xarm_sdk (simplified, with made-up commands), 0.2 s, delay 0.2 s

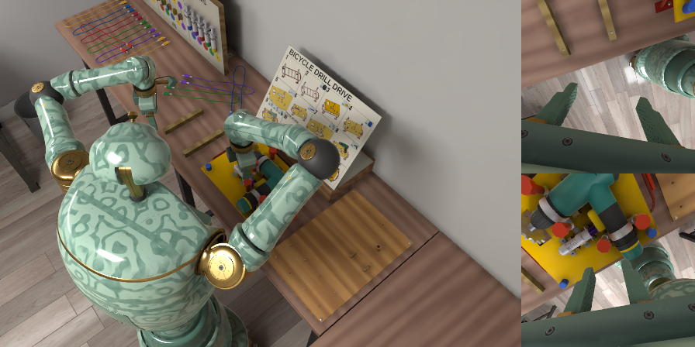R 380 -66 226, 0 0 -100, -63 -77 0, 36. L 407 302 226, 0 -1 -100, -78 -62 0, 81. Base. Camera -256 -516 1349, 48 29 -83, 52 -85 0
right.set_servo_cartesian([379.7, -66.0, 226.1, -179.7, -0.1, -39.3])
right.set_gripper_position(282)
left.set_servo_cartesian([406.8, 302.0, 225.8, 179.9, -0.3, -51.4])
left.set_gripper_position(625)
base.move(0.0, 0.0, 0.0)

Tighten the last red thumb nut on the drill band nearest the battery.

right.set_servo_cartesian([350.8, -55.8, 270.4, -179.9, -0.1, -35.2])
left.set_servo_cartesian([406.7, 301.7, 225.9, 179.9, -0.3, -51.4])
base.move(0.0, 0.1, 0.0)
